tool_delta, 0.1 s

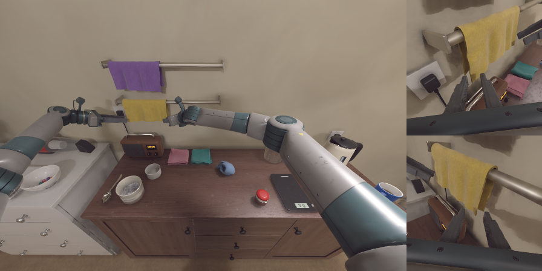R -200 377 698, -62 42 66, 73 0 68, 44. L -469 383 706, 62 42 66, 73 0 -68, 30. Base. Head 0 35. Camera 799, 0 58 82, 100 0 0

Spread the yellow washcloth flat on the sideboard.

R501501519500500500495 L500500518500500500500 B500500500 E499500
